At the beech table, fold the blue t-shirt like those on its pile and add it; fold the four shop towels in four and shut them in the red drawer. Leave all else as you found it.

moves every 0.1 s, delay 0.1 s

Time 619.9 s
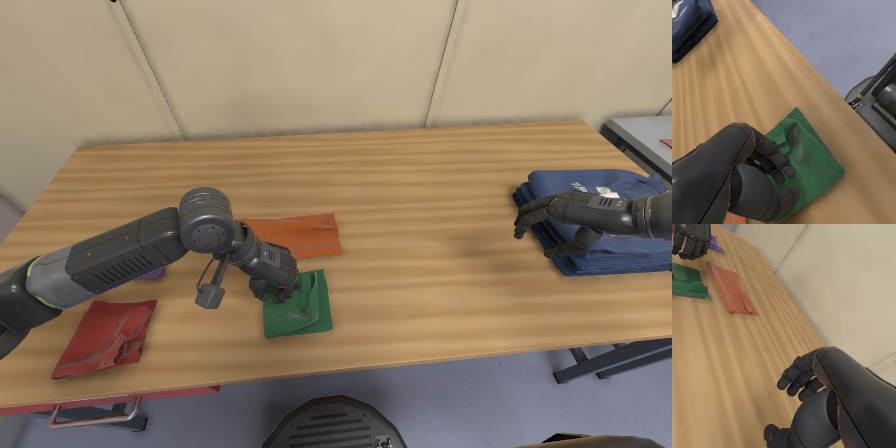C550 R590605326487598512429482568041t514519624i521575625m504575626r487576622l472578609e636551233 L468630311474597497404474490007t516465625i521443626m504443626r487442622l472441609e388585279 E494549

L498508500t499495500i500505500m500505500r500505500
L499504500t500495500m500504500r500504500
Lt501494498i500504499m500502499
Lt502486495i499509497m500504498
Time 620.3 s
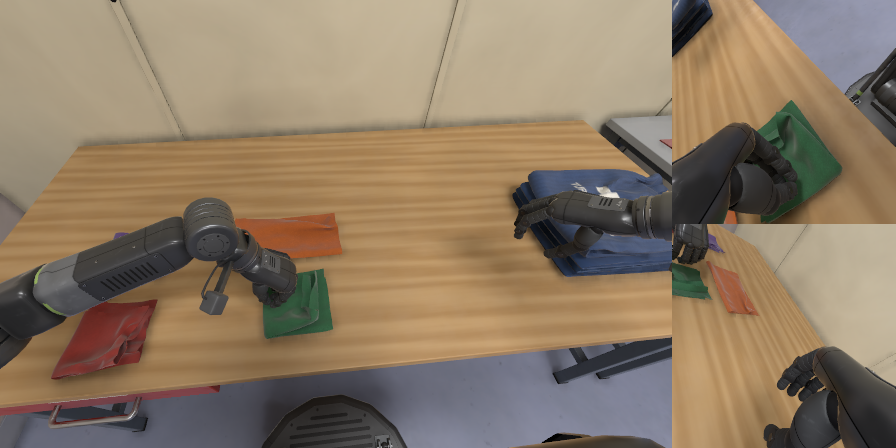C550 R590605326487598512429482568041t514519624i521575625m504575626r487576622l472578609e636551233 L467634311474597497404474490000t515460625i521448626m504448626r487448622l472447609e388587278 E494549

Li499508497
Lt501495499i499504499m500502500
L501499500500500498500t501498499m500501500
L503500500500500496500i500503499
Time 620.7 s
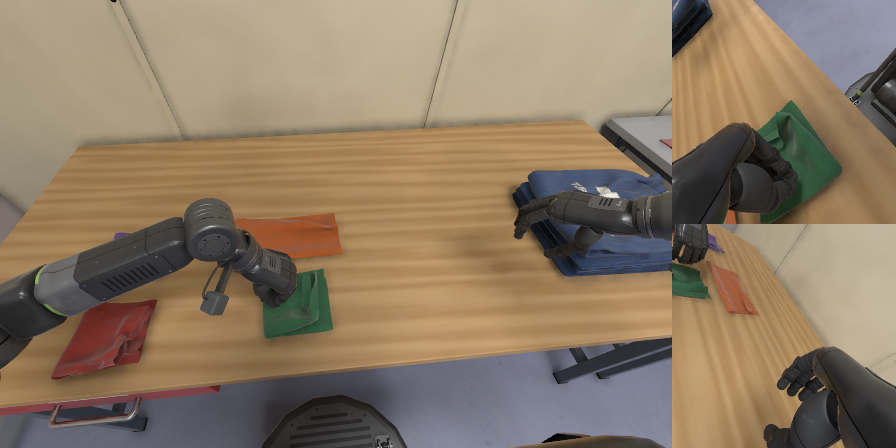C550 R590605326487598512429482568041t514519624i521575625m504575626r487576622l472578609e636551233 L468634311474597497404474490000t515457624i521448626m504450625r487449622l472447609e388587278 E494549

L505501500501500493500t500498499i500503499
L507503500501500490500
L508504500501500488500t501496499
L508506499501500487500i500503499
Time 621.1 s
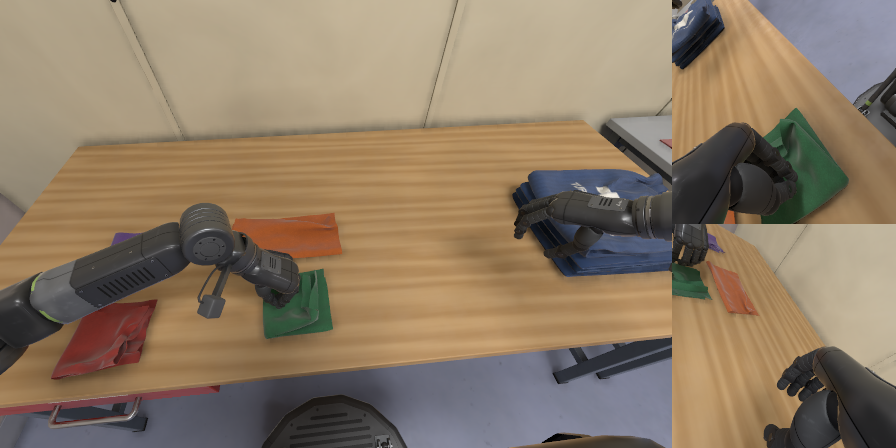C550 R590605326487598512429482568041t514519624i521575625m504575626r487576622l472578609e636551233 L471635311485599498402485490000t514458624i521449626m504450625r487449622l472447609e387589275 E494549

L506507499502500486500
L505508499502500487500
L504509499501500488500
L504510500501500490500
